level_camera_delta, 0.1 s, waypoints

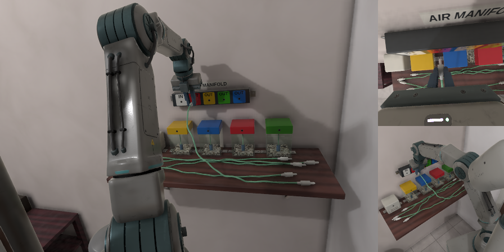R -15 212 887, 9 94 33, 96 0 -28, 13. Camera 459, -4 33 94, 99 12 0

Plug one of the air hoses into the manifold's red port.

R503500505500500500487
